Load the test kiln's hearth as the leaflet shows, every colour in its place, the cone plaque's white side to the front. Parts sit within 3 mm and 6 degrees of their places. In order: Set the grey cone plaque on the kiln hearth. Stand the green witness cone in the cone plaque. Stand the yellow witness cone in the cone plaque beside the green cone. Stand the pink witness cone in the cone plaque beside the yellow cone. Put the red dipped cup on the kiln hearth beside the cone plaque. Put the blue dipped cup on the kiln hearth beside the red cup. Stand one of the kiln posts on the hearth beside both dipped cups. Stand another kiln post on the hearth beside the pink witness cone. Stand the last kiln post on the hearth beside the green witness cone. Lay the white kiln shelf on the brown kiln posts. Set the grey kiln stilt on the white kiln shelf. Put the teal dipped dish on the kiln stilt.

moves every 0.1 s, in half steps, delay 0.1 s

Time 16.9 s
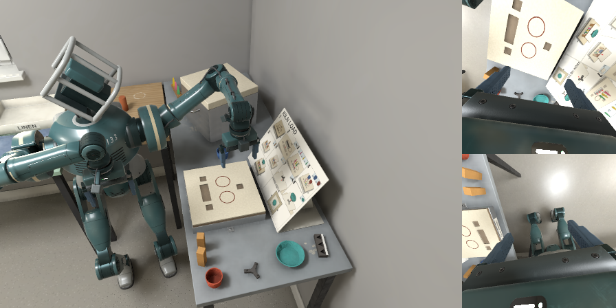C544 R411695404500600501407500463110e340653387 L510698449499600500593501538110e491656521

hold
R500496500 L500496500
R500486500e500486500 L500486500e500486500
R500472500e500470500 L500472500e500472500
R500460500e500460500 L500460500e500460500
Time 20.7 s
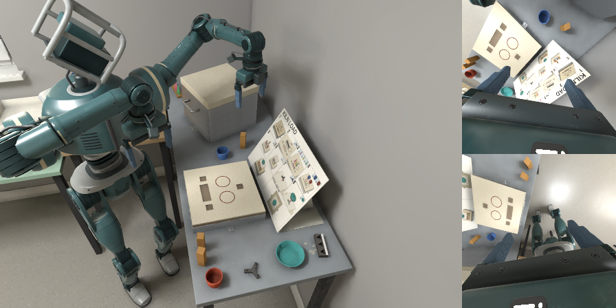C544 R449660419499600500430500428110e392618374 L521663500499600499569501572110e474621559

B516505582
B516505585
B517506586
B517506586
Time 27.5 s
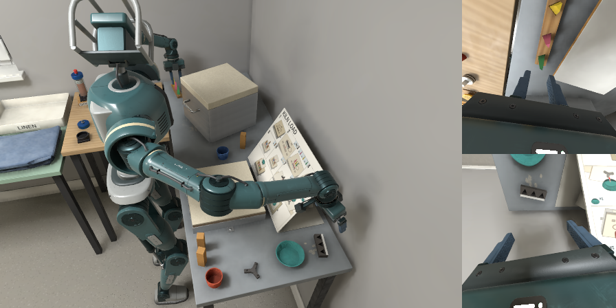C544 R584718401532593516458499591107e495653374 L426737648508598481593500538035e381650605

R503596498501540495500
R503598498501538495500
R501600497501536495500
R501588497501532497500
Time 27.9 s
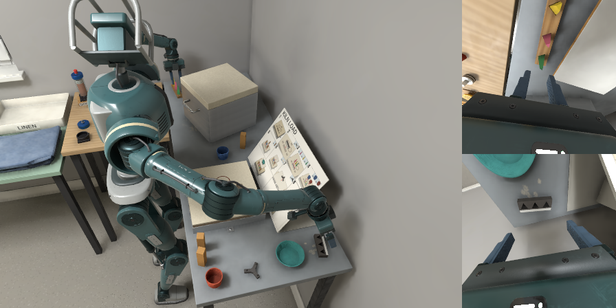C544 R584739400539592506485500599107e496659376 L426737648508598481593500538035e381650605

R502562499501524497500
R502534499
hold
R499500498500500500500
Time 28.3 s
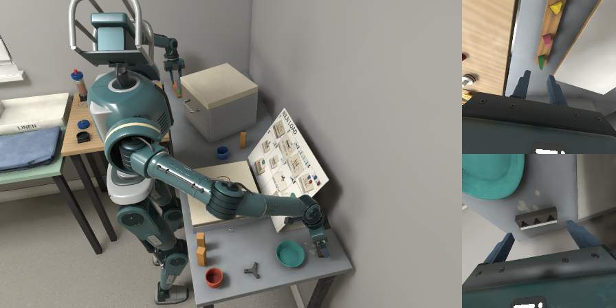C544 R584750400541591501499500600107e499665380 L426737648508598481593500538035e381650605

hold
R500502500
R497516499
R496530500
R496534500
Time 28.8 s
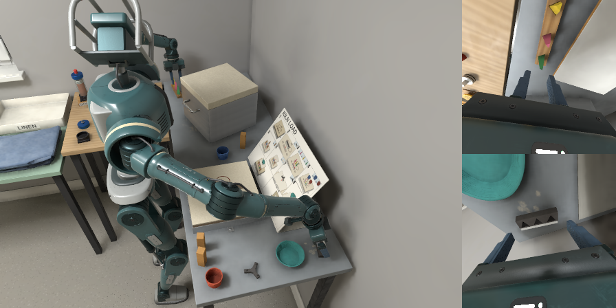C544 R584751400541591501499500600107e499666380 L426737648508598481593500538035e381650605

R498530501
R500516500500502500500
R500506500
hold
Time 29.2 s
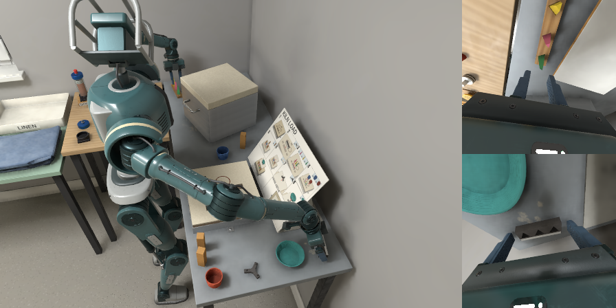C544 R584757400540591500499500600107e499669382 L426737648508598481593500538035e381650605

R500500500500500500460
R500500500500500500460
R500500500500500500460
R500500500500500500460
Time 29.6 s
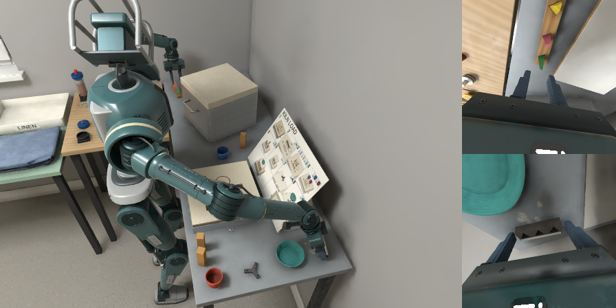C544 R584757400541591500499500600095e499669382 L426737648508598481593500538035e381650605

R500500500500500500460
R500500500500500500490
R500500500500500500490
R500500500500500500490
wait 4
R498480497500492500500
R493458492500484500500
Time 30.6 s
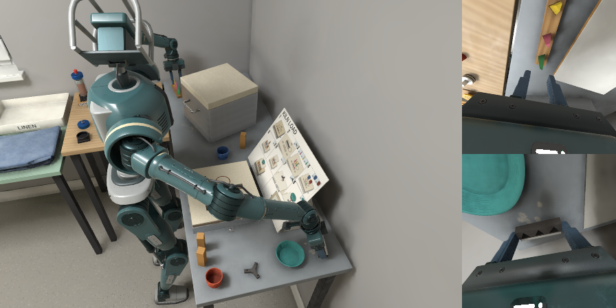C544 R584757400541591500499500600087e499669382 L426737648508598481593500538035e381650605

R490436487500474500500
R485428483500466500500e474464457
R486424481500462500500
R484426482500460500500
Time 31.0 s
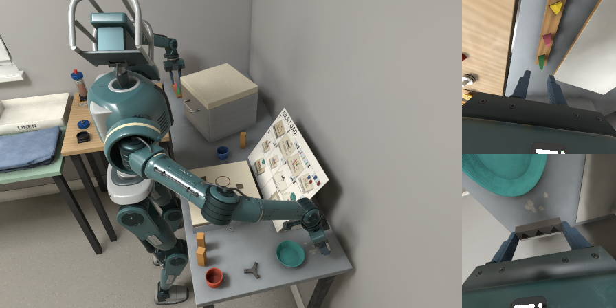C544 R582746397540591507482500598087e495663374 L426737648508598481593500538035e381650605

R482430483500460500500
R480434486500460500500
R475436490500460500500
R470438493498460501500
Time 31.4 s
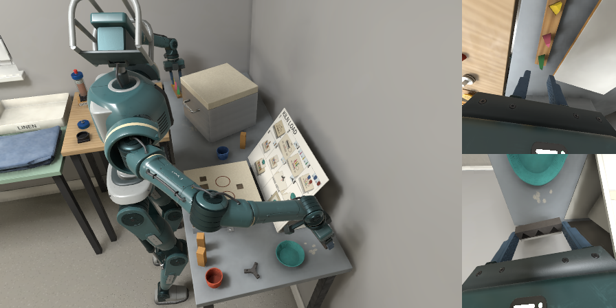C544 R578731394536591519455500589087e488659366 L426737648508598481593500538035e381650605

R463442497500460500500
R459448502500460500500
R454458505500460500500
R450460510500460500500
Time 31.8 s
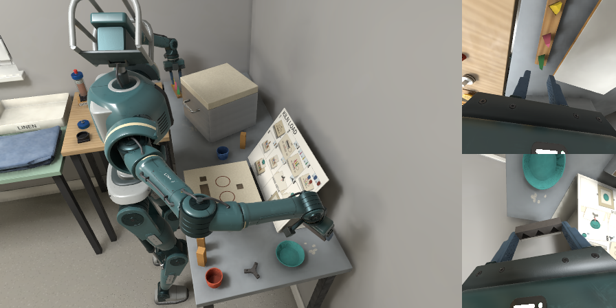C544 R569717393528591529428500569087e481656360 L426737648508598481593500538035e381650605

R445468513500462500500
R444472515500460500500
R442480516498460501500
R441484519498460501500
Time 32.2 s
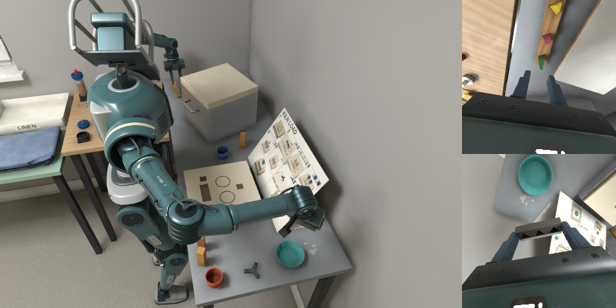C544 R559711396520591536413500549087e476655356 L426737648508598481593500538035e381650605

R442488521500462500500
R442490524500460500500
R442494524500460500500
R442496524500460500500
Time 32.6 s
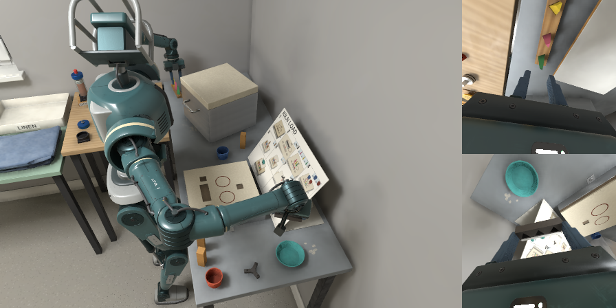C544 R547708400509591539402501522087e471656353 L426737648508598481593500538035e381650605

R442498524501460502500
R445498524501460502500
R446500526500462500500
R444502527500462500500e492496498
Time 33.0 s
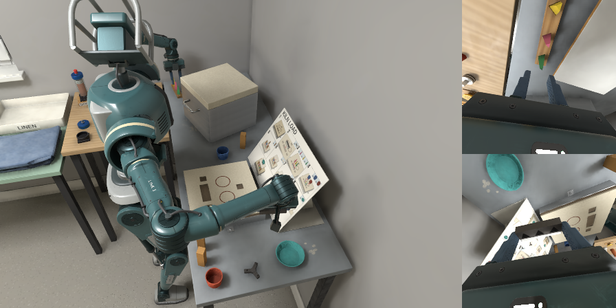C544 R535708405497591541400500492087e468656352 L426737648508598481593500538035e381650605

R445506529498460501500e497494499
R449510531498460501500
R453516534500460500500
R458520535501460502500
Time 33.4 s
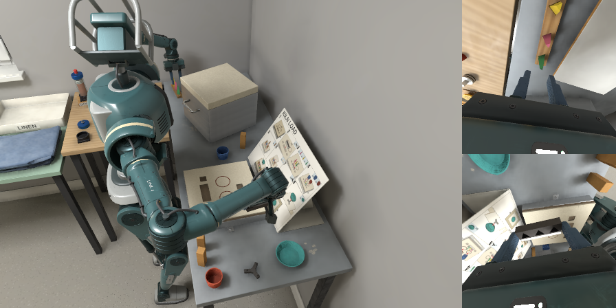C544 R523709411486592538407500464087e467656351 L426737648508598481593500538035e381650605

R465528538501460502500
R473534540500460500500
R474538539500462500500
R476538538500462500500
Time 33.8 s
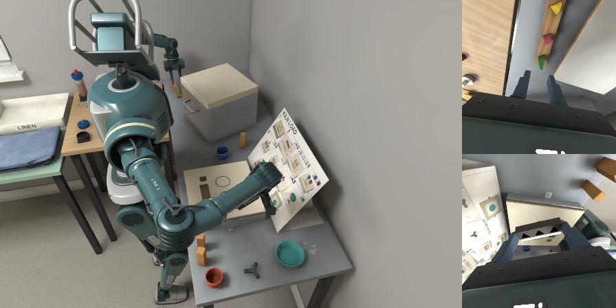C544 R515715419475591532421500438087e472656354 L426737648508598481593500538035e381650605

R472538538500460500500
R467534539500460500500
R463532539500462500500e535502528
R460530538500462500500e532496525
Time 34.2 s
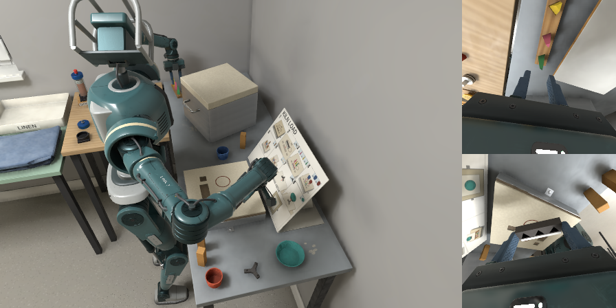C544 R509723427467591524443500418087e480658359 L426737648508598481593500538035e381650605

R457528538500460500500e533500527
R455528537500460500500
R453526538500462500500
R448524538500462500500
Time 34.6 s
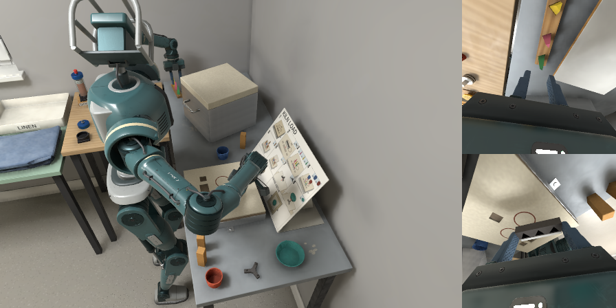C544 R500729435461591513469500405087e487658365 L426737648508598481593500538035e381650605

R447524539500462500500
R444526539500460500500
R441526541500460500500
R441524541500462500500
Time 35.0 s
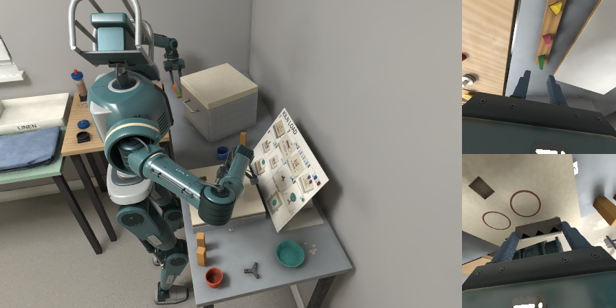C544 R489734444459591501497500400087e495661374 L426737648508598481593500538035e381650605

R449520536500470500500
R461518528500478500500
R479510515502488499500
hold
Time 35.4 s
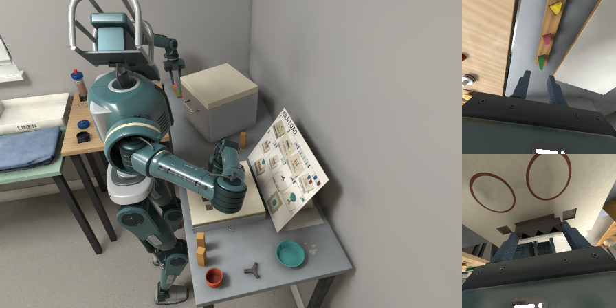C544 R478739451460591491520500402087e502664385 L426737648508598481593500538035e381650605

R500500500501500502500
hold
hold
R499506503498500501500
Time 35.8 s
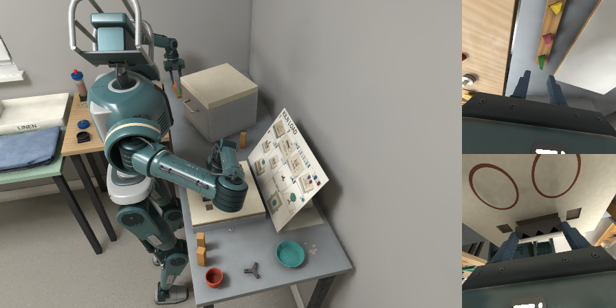C544 R477739452460591491522500402087e502665386 L426737648508598481593500538035e381650605

R499514503497502502500
R501514502
R500508500
R500508500
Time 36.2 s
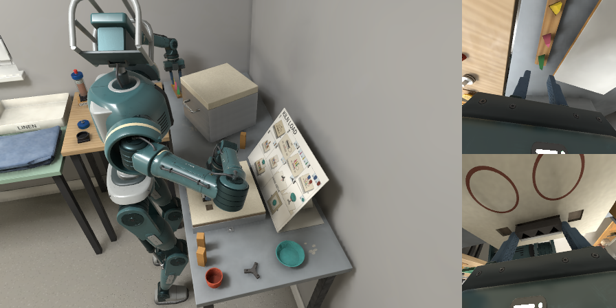C544 R477742452459591490521499402087e503666387 L426737648508598481593500538035e381650605

R500508500
R500508500e502498508
R500508500
hold
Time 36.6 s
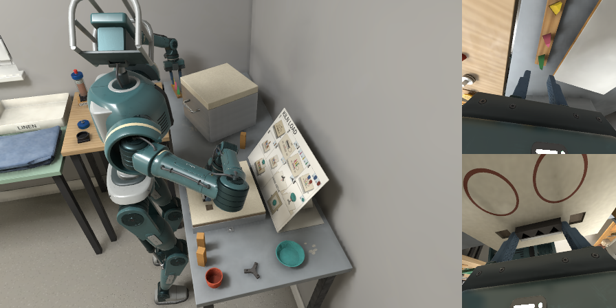C544 R477743452459591490521499402087e503666388 L426737648508598481593500538035e381650605

hold
hold
R500500500500500500514
hold
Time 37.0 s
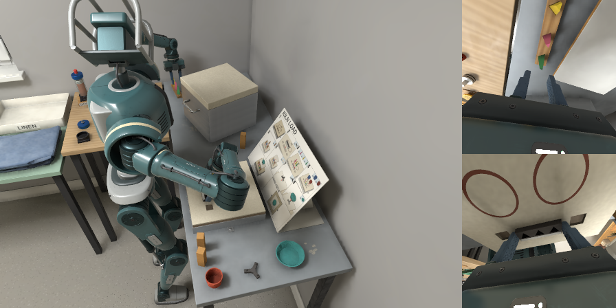C544 R477744452459591490521499402087e503666388 L426737648508598481593500538035e382650605

hold
hold
hold
hold
R503480501 L499522505500498500500
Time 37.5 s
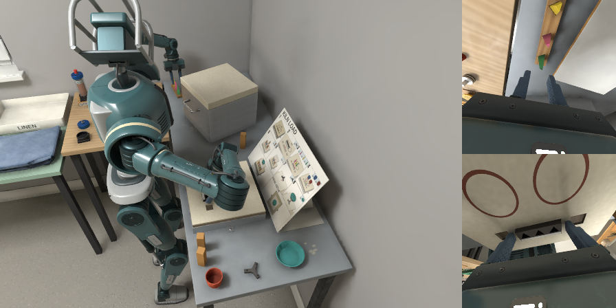C544 R477744452459591490521499402101e503666388 L426737648508598481593500538035e382650605

R512462497 L497544511500496500500
R536460478501508497500 L498558508
R556472454500514493496 L499558503
R565482430501522490500 L500552500
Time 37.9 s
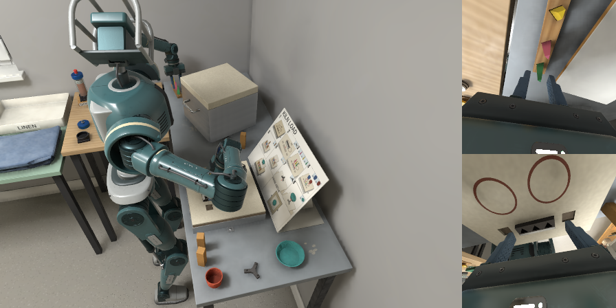C544 R482737449460591492517499402101e502663385 L426747650508598480592500539035e385653607

R561492416502524487495 L500542500502500499494
R556498407501528486500 L500526500
R548502403501530486497 L500508500500500500494
R539504399500530484500e418492426
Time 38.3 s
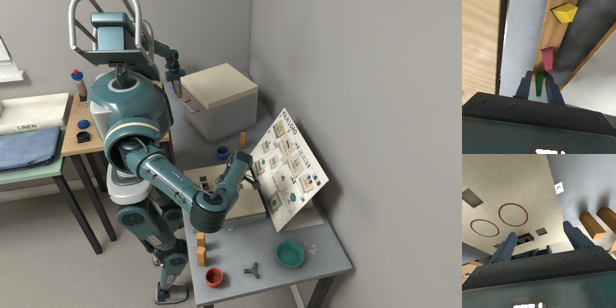C544 R495736431468595500499499400091e489660367 L426754650509598481592500539025e389657608

R530504395497530483497 L500498500500500500494
R517504396497532483500 L500500500
R504506395495532484497 L500500500500500500494
R493508392495532484500 L500500500
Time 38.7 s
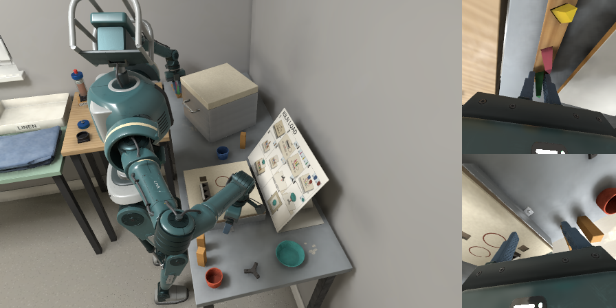C544 R500737409480598505476500403085e470659352 L426754650508598481592500539015e389657608

R483508395493530485497 L500500500500500500495
R475508398493530485500
R471510398494528487500e386508485 L500500500500500500495
R466514399493526488500e391512494
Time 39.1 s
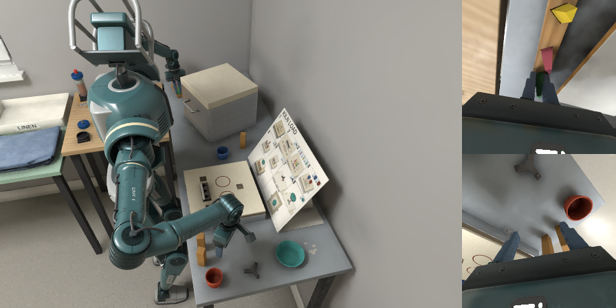C544 R496738387492600504454500411081e445661344 L426754650508598481592500539014e389657608

R466518406494524490497
R469524425493520492500
R476524449495514496500
R488516477
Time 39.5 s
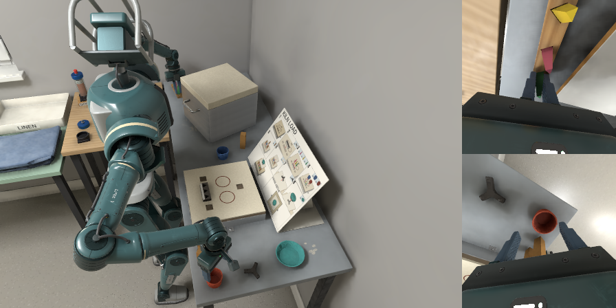C544 R489743369499600501441500419078e425662344 L426754650509598481592500539014e389657608

R498506492499502498500
hold
R500500500
L500498500
L502482499
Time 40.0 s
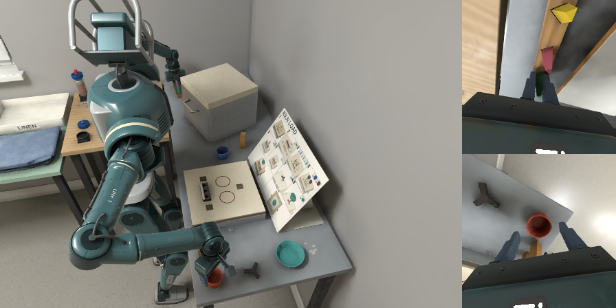C544 R488744367500600500439500420078e423662344 L426754650509598481592500539014e389657608

L505462497500502500500
L513440487500508500500
L526424477500512500500
L535410469500516500500
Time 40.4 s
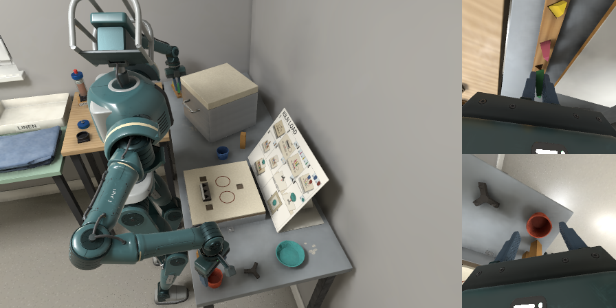C544 R488744367500600500439500420078e423662344 L427746649508598481593500537014e386654607

L538402465500520500500
L539398464500524500500
L539400464498524501500
L539402464498524501500
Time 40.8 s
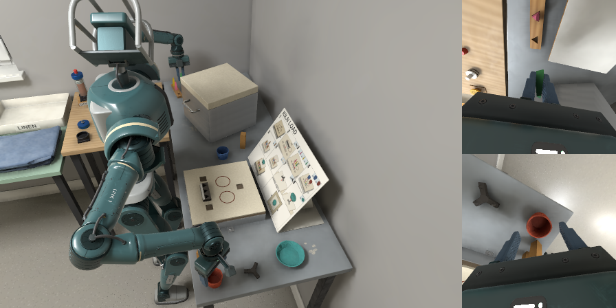C544 R488744367500600500439500420078e423662344 L435726642505598480597499523014e380648604

L541400463500526500500
L539402460500526500500
L539406453498526501500
L538416439498528501500
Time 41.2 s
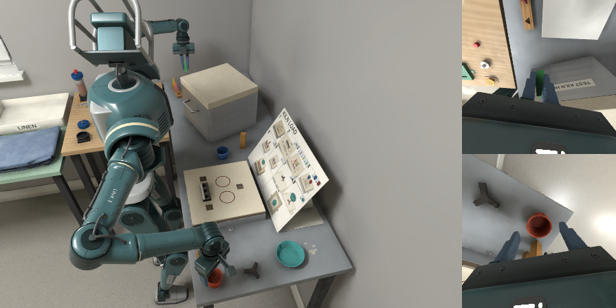C544 R488744367500600500439500420078e423662344 L444705634501598480600500505014e380647604

L534426425500528500500
L527444409499528498500
L520460399497528499500e510512505
L516478392498530501500
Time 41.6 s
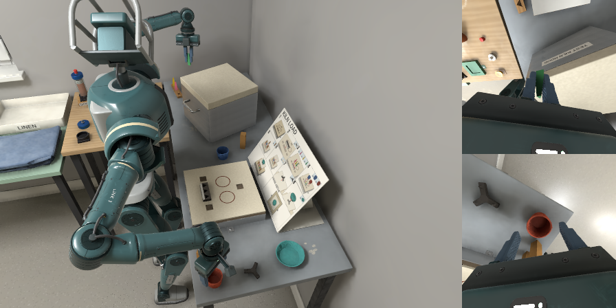C544 R488744367500600500439500420078e423662344 L451689618497598480599500484014e382648605

L512492389498530501500
L508502385498528501500
L505508385497526499500
L505512385497528499500
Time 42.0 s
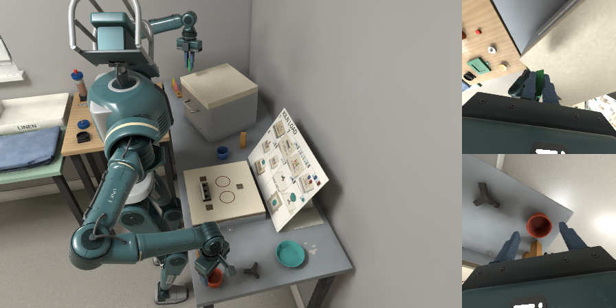C544 R488744367500600500439500420078e423662344 L453686595492598482593501464014e384651606

L506510386497528499500
L506510386498526501500
L506508386498524501500
L507506384497524499500
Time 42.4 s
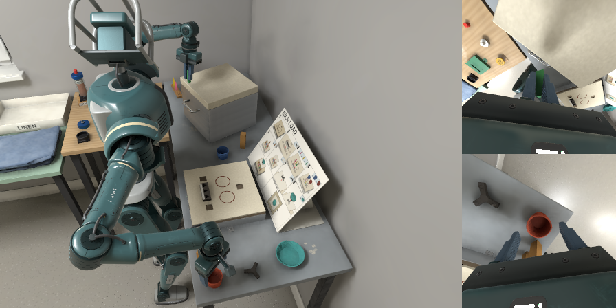C544 R488744367500600500439500420078e423662344 L454688571489598483584501446014e394655609

L508502385497524499500
L511498383498522501500e650532486
L512494385500520500500e647502476
L512488385500516500500e643478462
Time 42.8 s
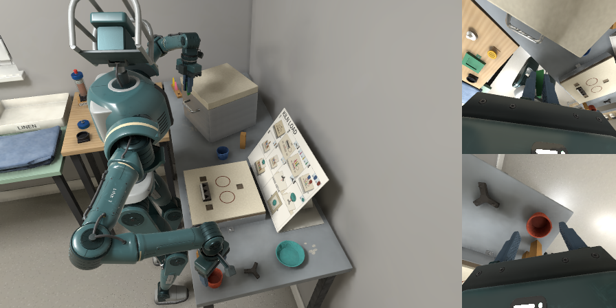C544 R488744367500600500439500420078e423661344 L455688547486598485574500432014e421665609

L511484388498510501500e633464450
L516480387e626456433
L519478388497500499500e619460418
L520474390e606462412
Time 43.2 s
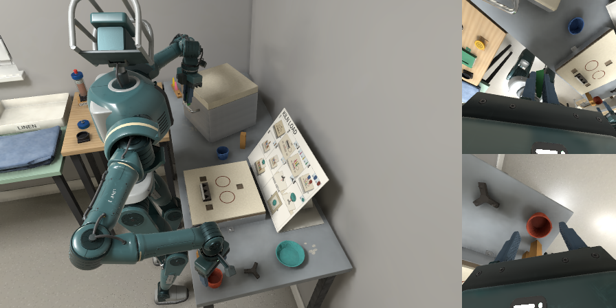C544 R488744367500600500439500420078e423662344 L458685523484598487567501426014e451658598

L519474388
L519472388
L520472390
L521472389
